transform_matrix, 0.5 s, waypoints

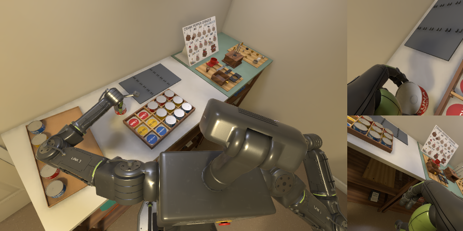R 276 -398 145, 7 5 -100, 92 38 8, 28, tips 15 25 124, 24 68 125, 6 69 125, -10 40 66, -22 39 59. L 514 343 105, 0 1 -100, -96 -29 0, 59, tips 15 -9 124, 24 -83 125, 7 -83 125, -10 -43 56, -22 -42 51. Base. Camera -90 165 851, 59 -14 -80, -7 -99 12
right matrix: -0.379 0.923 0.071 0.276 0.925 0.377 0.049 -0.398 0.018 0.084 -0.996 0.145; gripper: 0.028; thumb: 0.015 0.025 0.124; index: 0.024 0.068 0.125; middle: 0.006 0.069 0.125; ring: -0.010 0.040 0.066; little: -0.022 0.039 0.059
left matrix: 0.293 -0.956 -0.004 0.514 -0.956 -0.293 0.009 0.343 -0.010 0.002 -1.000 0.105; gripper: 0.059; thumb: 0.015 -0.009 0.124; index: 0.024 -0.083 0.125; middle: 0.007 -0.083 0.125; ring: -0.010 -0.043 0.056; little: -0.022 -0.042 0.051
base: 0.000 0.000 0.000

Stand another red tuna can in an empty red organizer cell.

right matrix: -0.380 0.922 0.070 0.277 0.925 0.377 0.050 -0.399 0.020 0.084 -0.996 0.144; index: 0.024 0.069 0.125; ring: -0.010 0.040 0.065
left matrix: 0.261 -0.965 -0.011 0.529 -0.965 -0.261 0.005 0.224 -0.007 0.009 -1.000 0.095; gripper: 0.045; thumb: 0.016 -0.027 0.123; index: 0.023 -0.074 0.124; middle: 0.007 -0.074 0.123; little: -0.021 -0.041 0.052
